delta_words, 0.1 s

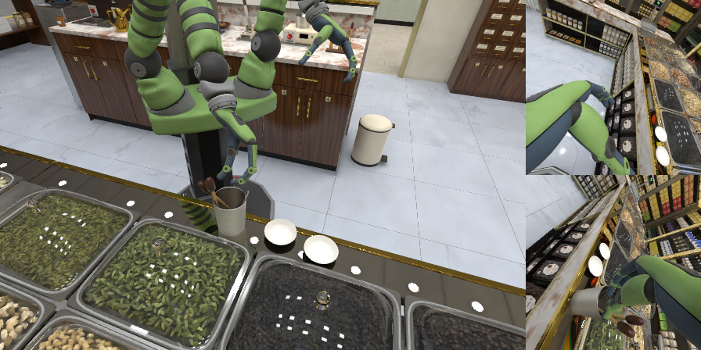R -74 444 523, -27 85 -44, 87 1 -50, 27, tips 15 20 147, 23 62 144, 6 62 144. L 175 281 785, -23 68 -70, -95 -30 3, 118, tips 15 27 141, 23 -110 144, 6 -110 144. Camera 579, 1 64 77, 100 -2 0

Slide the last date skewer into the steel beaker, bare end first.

R right 20 up 25 away 21 open 5t500497500i500502500m500503500 L right 0 tipaway 0
